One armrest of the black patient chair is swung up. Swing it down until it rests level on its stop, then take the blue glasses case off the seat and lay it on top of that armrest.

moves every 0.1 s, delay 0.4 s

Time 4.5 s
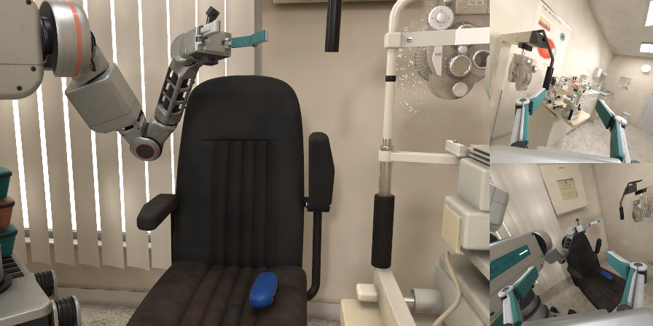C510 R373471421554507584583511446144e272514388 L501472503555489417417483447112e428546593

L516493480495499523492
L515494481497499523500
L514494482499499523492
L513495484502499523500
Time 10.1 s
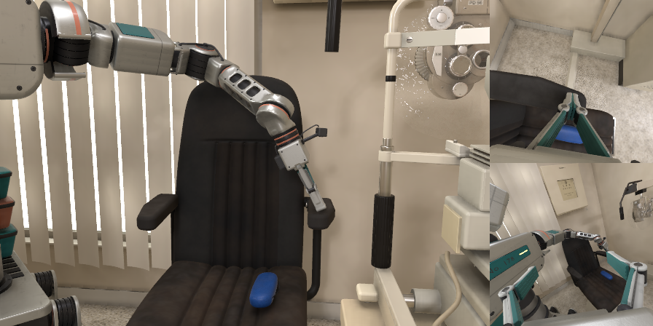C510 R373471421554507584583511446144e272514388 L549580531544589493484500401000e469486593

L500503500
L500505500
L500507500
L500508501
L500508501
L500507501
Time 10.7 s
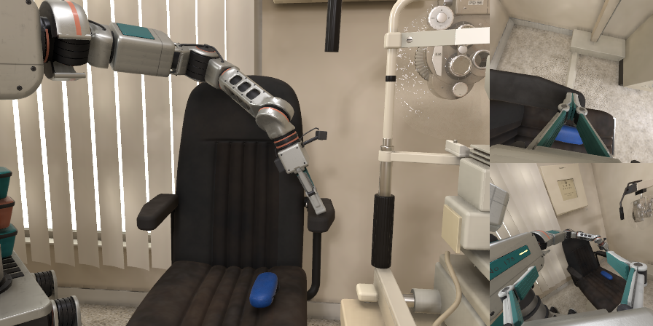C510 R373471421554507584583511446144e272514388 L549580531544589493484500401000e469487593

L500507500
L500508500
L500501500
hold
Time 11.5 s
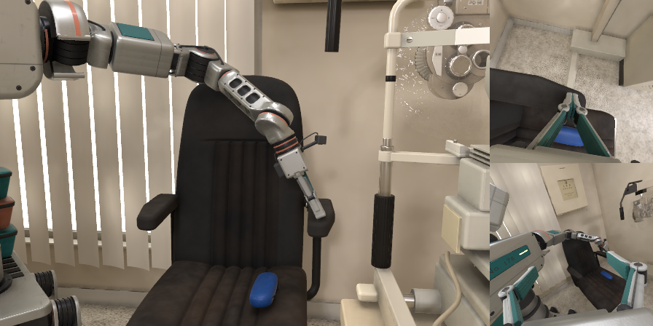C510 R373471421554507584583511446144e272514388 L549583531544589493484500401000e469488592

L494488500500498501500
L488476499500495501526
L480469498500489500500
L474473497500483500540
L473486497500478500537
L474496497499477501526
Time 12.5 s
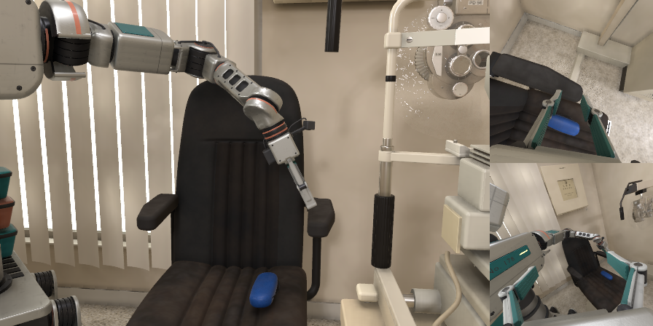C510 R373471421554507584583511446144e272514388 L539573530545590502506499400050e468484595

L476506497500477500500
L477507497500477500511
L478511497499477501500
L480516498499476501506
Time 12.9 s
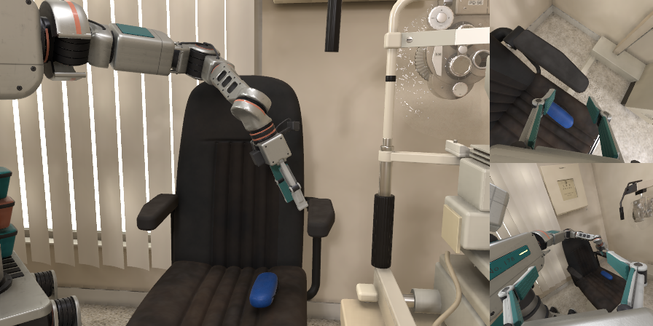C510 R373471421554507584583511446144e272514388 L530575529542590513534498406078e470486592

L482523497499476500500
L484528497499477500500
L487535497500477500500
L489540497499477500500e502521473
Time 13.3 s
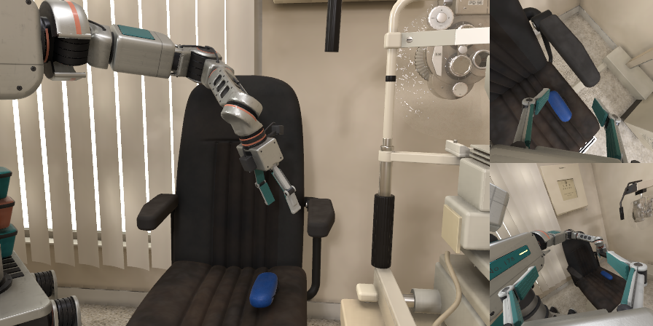C510 R373471421554507584583511446144e272514388 L522578529536590523559497419102e471490587

L491546496499477500500
L493549497499477499503
L493550497499477499500
L494549497499478499500
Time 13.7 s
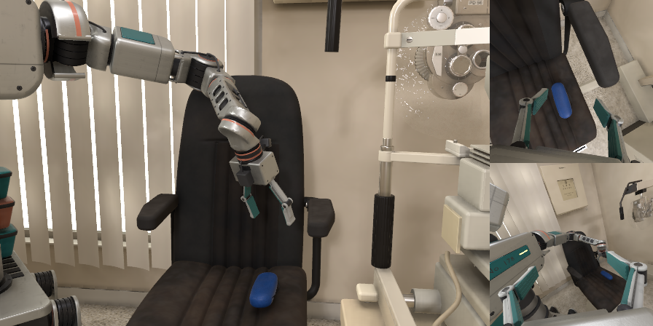C510 R373471421554507584583511446144e272514388 L517588527528591532580496440104e472497578

L495542497499481499500
L495533498499486500500
L497519499499492499500
hold
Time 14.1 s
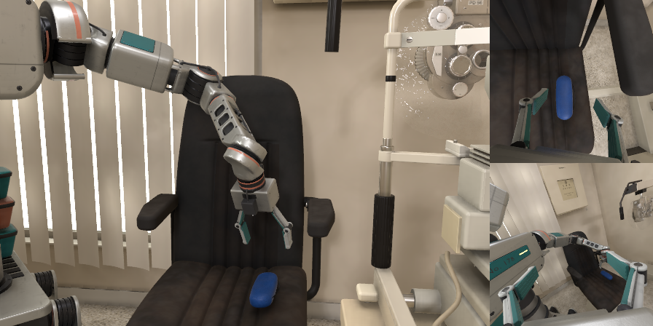C510 R373471421554507584583511446144e272514388 L514605526519591538593495465107e470507568

L499502499500499500500
L500501500500500500500
hold
L500502501500500500497
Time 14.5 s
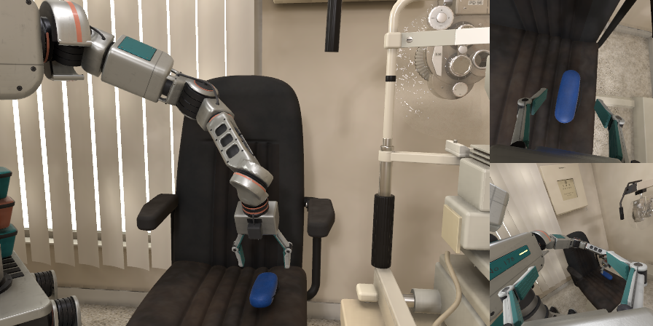C510 R373471421554507584583511446144e272514388 L513616526513591540598495480107e468513562

L500508501
L500517502
L500525503
L501529504
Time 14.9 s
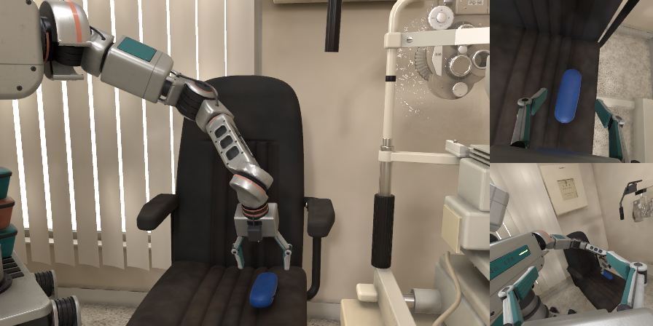C510 R373471421554507584583511446144e272514388 L513616526513591540598495481107e468513562

L501530504
L500529504
L500525503500500500497
L500521503
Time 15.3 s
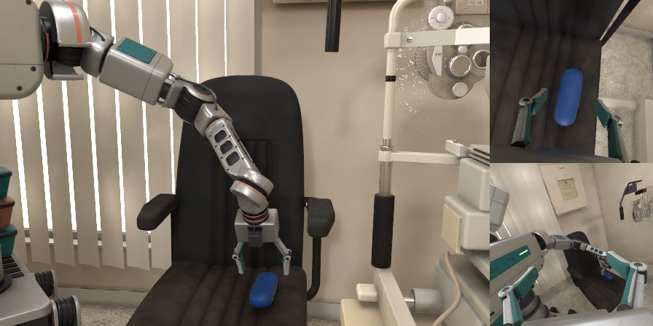C510 R373471421554507584583511446144e272514388 L513622526512591540598495481104e466517559

L500513501
L500506501
hold
L500500501500500499460
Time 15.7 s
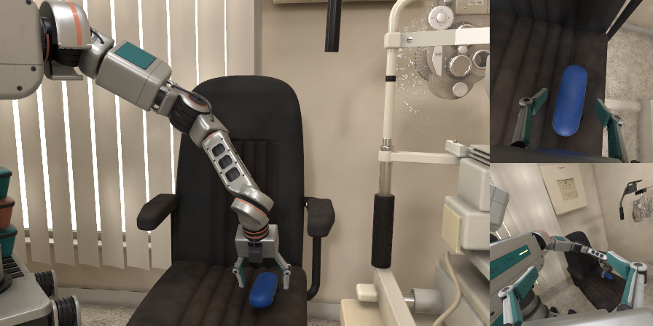C510 R373471421554507584583511446144e272514388 L513632528512591540598495481101e463523554

L500500501500500500460
L500500500500500500461
hold
hold
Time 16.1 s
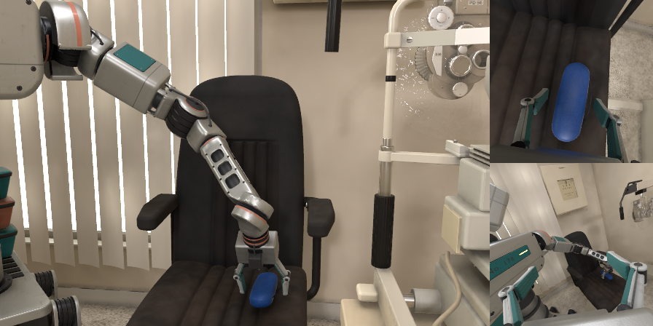C510 R373471421554507584583511446144e272514388 L513634528512591540598495481097e462524554

hold
hold
hold
L500487501
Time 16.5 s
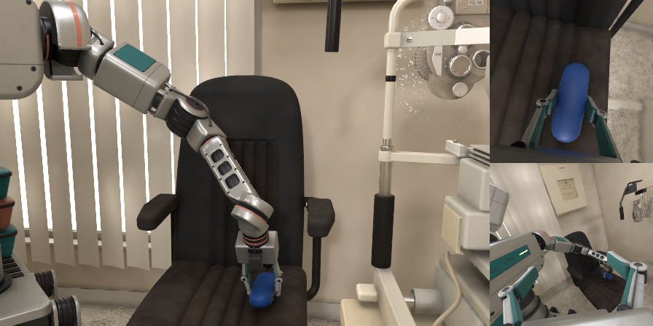C510 R373471421554507584583511446144e272514388 L513634528512591540598495481060e462524554

L500472501
L501454501
L500443503
L500437505501499501500
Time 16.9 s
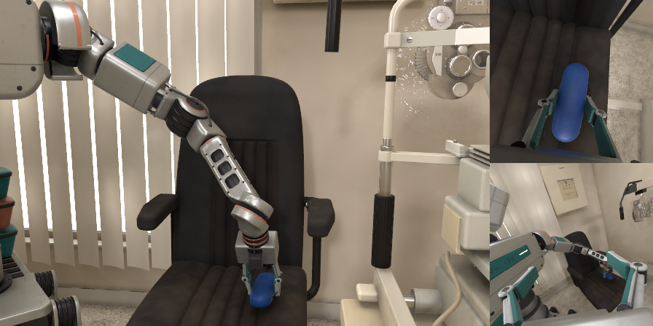C510 R373471421554507584583511446144e272515388 L513633528512591540598495481058e463523554

L500435508501499502500
L499435510501498502500
L500434511501498502500
L501434511501498502500
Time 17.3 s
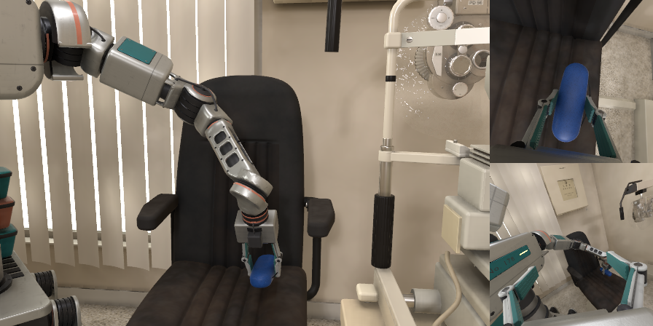C510 R373471421554507584583511446144e272514388 L513615529513591540598494481058e469512565

L504435512
L512439515500498502500
L521444519500498502500
L534454524500498502500
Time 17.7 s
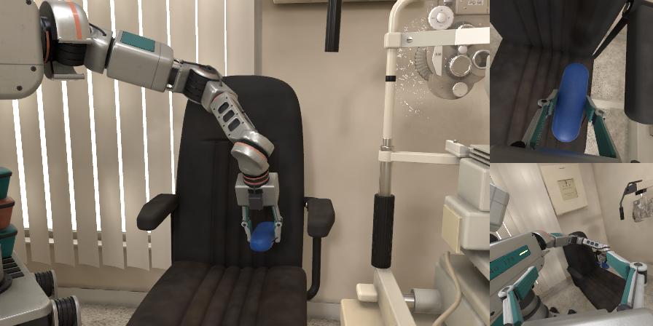C510 R373471421554507584583511446144e272515388 L513593532511591540598496482058e472499575

L544465527501498502500
L552478529
L556489528501499501500
L557497528
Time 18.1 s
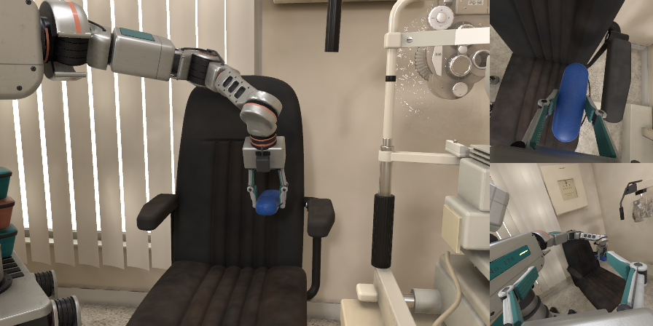C510 R373471421554507584583511446144e272515388 L520573539509591540599498484058e472489582

L556504525
L548515520500500499500
L537525514
L524530508
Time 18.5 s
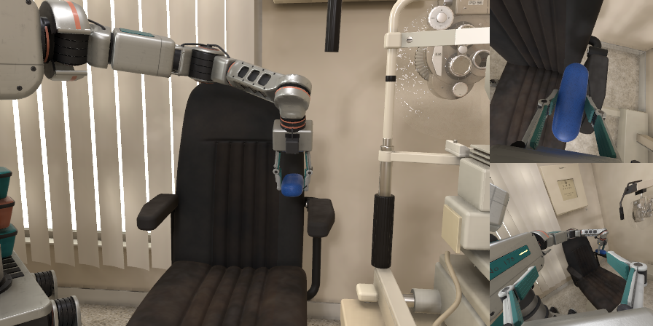C510 R373471421554507584583511446144e272514388 L538567549505591541599501486058e474488577

L514529503
L507519500
L503510499
hold
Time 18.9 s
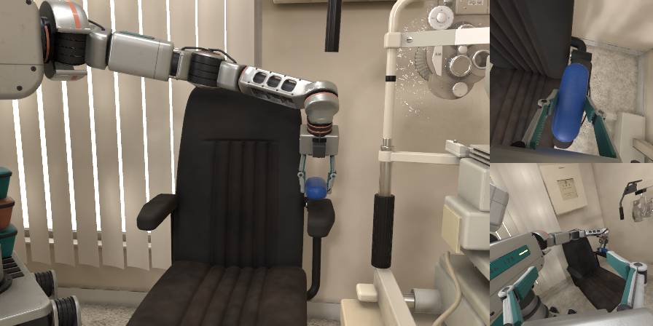C510 R373471421554507584583511446144e272514388 L552574555504591540599501487058e475494562

hold
hold
hold
L500502500
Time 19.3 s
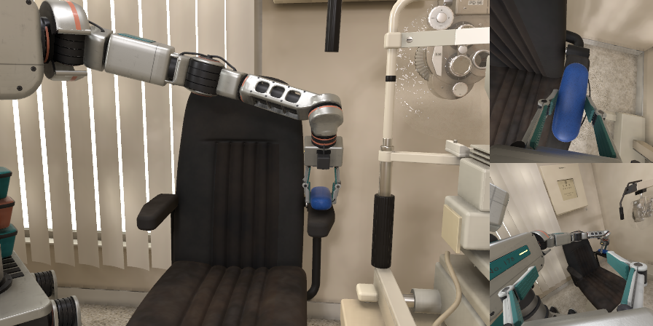C510 R373471421554507584583511446144e272514388 L554579555506591541599500486058e474497557

L500505500
L500507500
L500507500
L499507499
L499506500
L500500500
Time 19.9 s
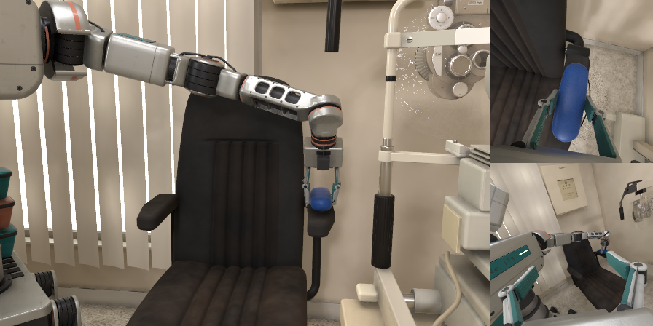C510 R373471421554507584583511446144e272514388 L554580555505591541599500486058e474497556

hold
hold
hold
hold
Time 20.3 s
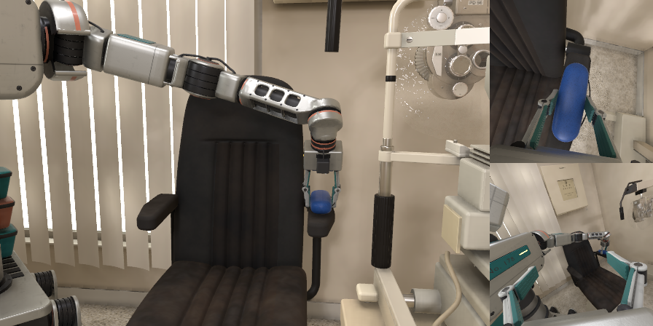C510 R373471421554507584583511446144e272514388 L554581555506591541599500486058e474498555

hold
L500500500500500500540
L500500500500500500540
L500500500500500500540
L500500500500500500539
hold
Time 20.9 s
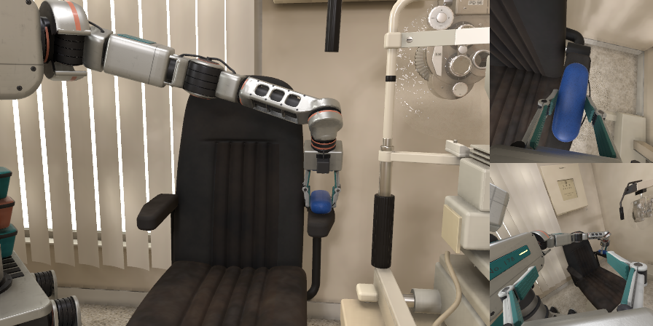C510 R373471421554507584583511446144e272514388 L554581555506591541599500486058e474498555

hold
L500499500
L500489498
L499475497
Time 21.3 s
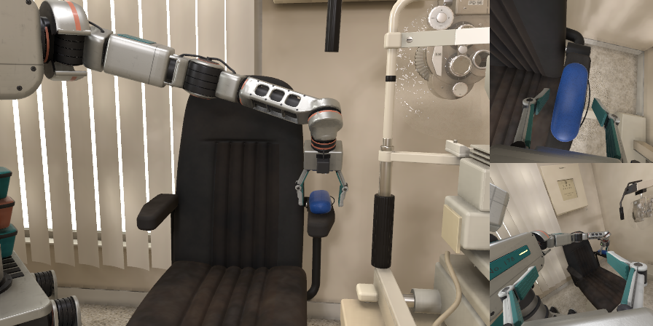C510 R373471421554507584583511446144e272514388 L554581555506591541599500486099e474498555

L496459495e506473526
L490447494
L480444494
L471446495
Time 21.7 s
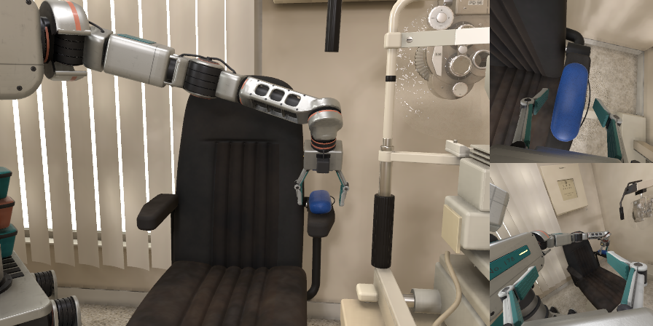C510 R373471421554507584583511446144e272514388 L554579555506591541599500486101e475496558

L468455496
L472465497
L481478498
hold
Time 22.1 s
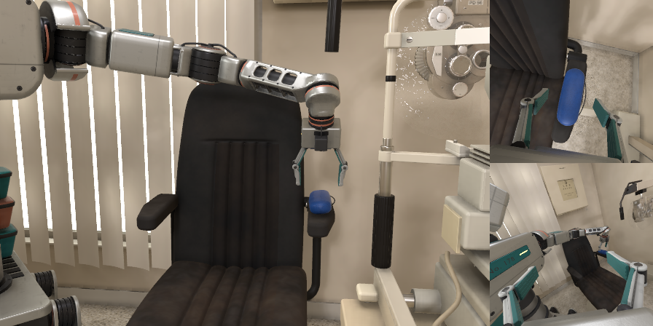C510 R373471421554507584583511446144e272515388 L550562552507591541599499486101e475484572

hold
hold
hold
hold
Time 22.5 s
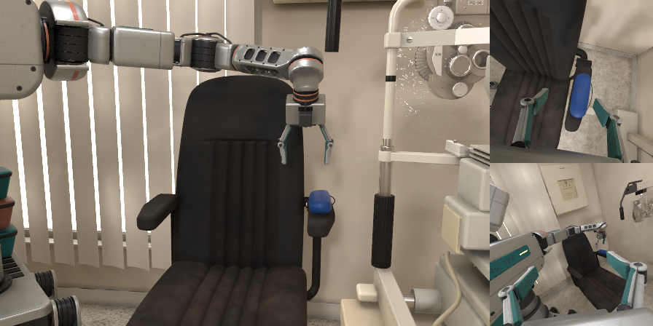C510 R373471421554507584583511446144e272515388 L541550551507591540599499486101e474480580

hold
hold
hold
hold
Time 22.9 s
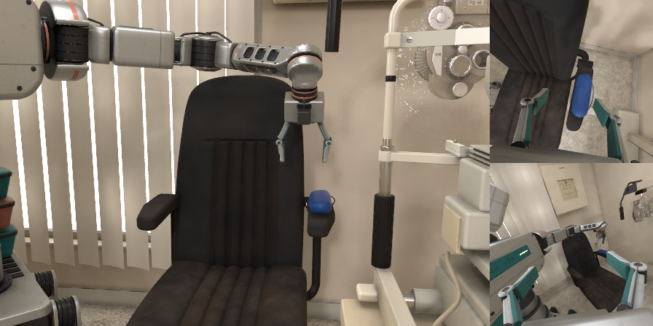C510 R373471421554507584583511446144e272515388 L541550551506591541599500486101e474480580

hold
hold
hold
hold
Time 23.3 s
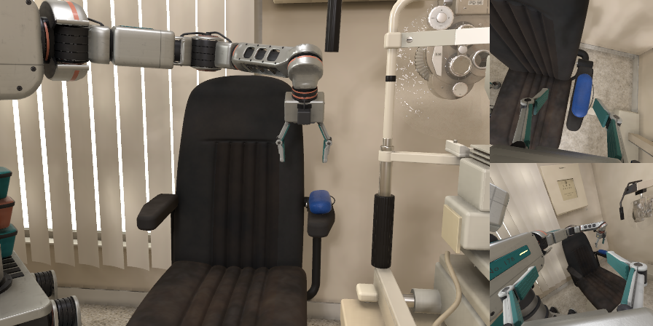C510 R373471421554507584583511446144e272514388 L541550551506591541599500486101e474480580

hold
hold
hold
hold
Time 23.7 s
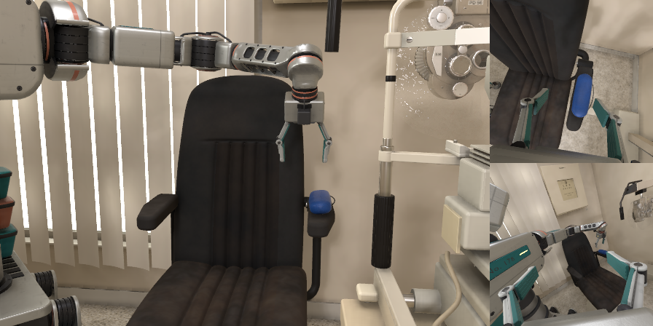C510 R373471421554507584583511446144e272514388 L541550551506591541599500486101e474480580

done
